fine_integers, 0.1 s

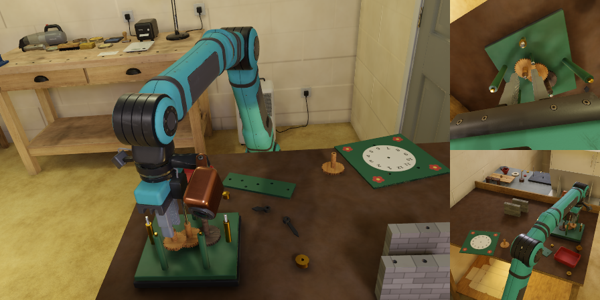R 864 -81 995, 0 0 -100, -100 5 0, 24. Base. Camera 1335 164 1453, -83 -21 -51, -19 98 -10
86379,-8083,99511,-21640,22744,-26,2380,0,0,0

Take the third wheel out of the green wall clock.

86362,-8083,98306,-21640,22747,-19,2380,-7,5,3
